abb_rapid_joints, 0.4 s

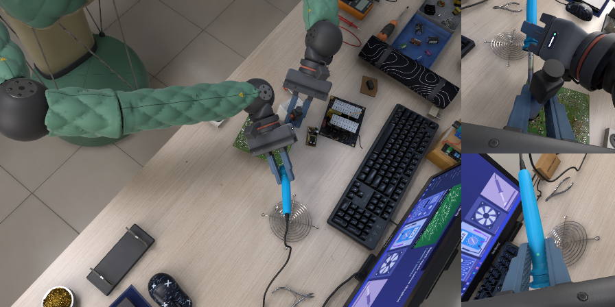R joints 100 14 -112 83 33 -81 -41, 1020 4 121, 85 -35 -38, -51 -69 -51, 19. L joints 96 45 -98 90 -58 38 -35, 938 124 144, 33 -73 -60, -91 -41 1, 18. Torso joints 474. Base. Camera 1111 -373 1036, -23 33 -92, 72 69 7
T_ROB_R: MoveAbsJ [100.3,14.3,-111.9,83.2,33.1,-81.2,-40.7], vmax, fine, tool0;
T_ROB_R: g_MoveTo 19.2;
T_ROB_L: MoveAbsJ [96.2,44.7,-98.3,90.0,-58.4,38.1,-35.0], vmax, fine, tool0;
T_ROB_L: g_MoveTo 17.9;
Set_torso [473.5];
Set_base [0.0,0.0,0.0];

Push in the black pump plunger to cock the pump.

T_ROB_R: MoveAbsJ [99.5,13.9,-111.5,83.1,33.5,-81.1,-39.1], vmax, fine, tool0;
T_ROB_R: g_MoveTo 0.5;
T_ROB_L: MoveAbsJ [94.7,45.7,-97.2,90.5,-57.4,36.0,-35.8], vmax, fine, tool0;
T_ROB_L: g_MoveTo 0.5;
Set_base [-0.1,-0.1,0.0];
